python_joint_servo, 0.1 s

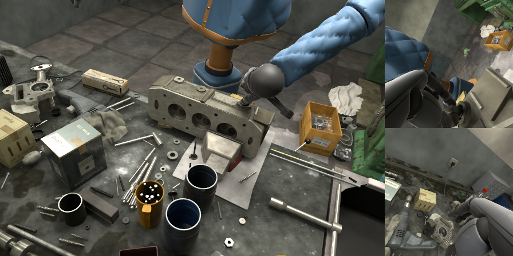R joints 105 0 -105 85 -113 74 -89, 524 79 366, 0 0 -100, 100 0 0, 96, tips 17 -13 122, 29 106 123, 6 107 125, -18 107 121. L joints 69 87 -106 97 -48 83 18, 222 423 181, 6 -45 -89, 83 51 -21, 0, tips 18 -35 122, 25 -60 125, 6 -44 65, -13 -41 58. Torso joints 505. Camera 712 892 647, -42 -61 -68, -87 49 9
right.servo_j([1.837, 0.006, -1.828, 1.485, -1.966, 1.299, -1.555])
right.gripper.move(0.096)
right.move_thumb(0.017, -0.013, 0.122)
right.move_index(0.029, 0.106, 0.123)
right.move_middle(0.006, 0.107, 0.125)
right.move_ring(-0.018, 0.107, 0.121)
left.servo_j([1.210, 1.513, -1.850, 1.687, -0.829, 1.450, 0.312])
left.gripper.move(0.000)
left.move_thumb(0.018, -0.035, 0.122)
left.move_index(0.025, -0.060, 0.125)
left.move_middle(0.006, -0.044, 0.065)
left.move_ring(-0.013, -0.041, 0.058)
torso.move(0.505)

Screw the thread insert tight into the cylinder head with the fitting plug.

left.servo_j([1.230, 1.401, -1.823, 1.689, -1.004, 1.618, 0.221])
left.move_thumb(0.022, -0.068, 0.107)
left.move_index(0.022, -0.024, 0.104)
left.move_middle(0.006, -0.045, 0.064)
left.move_ring(-0.013, -0.041, 0.057)
